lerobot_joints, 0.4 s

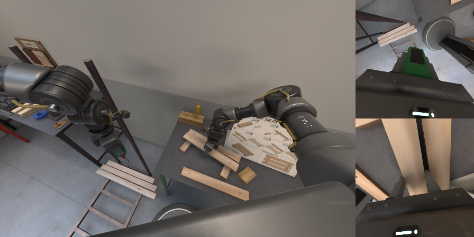R joints 79 34 -123 99 -53 -14 -70, 453 -276 58, 0 0 -100, 67 -74 0, 49. L joints 114 28 -111 133 -69 9 129, 398 185 331, 0 0 -100, -90 -43 0, 42. Torso joints 896. Base. Camera 128 -14 770, 66 -12 -75, -17 -98 0
{"right_j1.pos": 79.4, "right_j2.pos": 34.4, "right_j3.pos": -122.5, "right_j4.pos": 99.2, "right_j5.pos": -52.8, "right_j6.pos": -14.3, "right_j7.pos": -69.6, "right_grip.pos": 45, "left_j1.pos": 114.0, "left_j2.pos": 27.5, "left_j3.pos": -110.5, "left_j4.pos": 133.2, "left_j5.pos": -69.0, "left_j6.pos": 9.4, "left_j7.pos": 129.2, "left_grip.pos": 38, "t1.pos": 895.6, "forward.pos": 0.0, "left.pos": 0.0, "turn_left.pos": 0.0}

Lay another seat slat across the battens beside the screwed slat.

{"right_j1.pos": 78.4, "right_j2.pos": 33.9, "right_j3.pos": -123.0, "right_j4.pos": 97.8, "right_j5.pos": -51.5, "right_j6.pos": -14.4, "right_j7.pos": -72.8, "right_grip.pos": 36, "left_j1.pos": 114.1, "left_j2.pos": 27.5, "left_j3.pos": -110.5, "left_j4.pos": 133.3, "left_j5.pos": -69.0, "left_j6.pos": 9.6, "left_j7.pos": 129.3, "left_grip.pos": 29, "t1.pos": 895.8, "forward.pos": 0.0, "left.pos": 0.0, "turn_left.pos": 0.0}
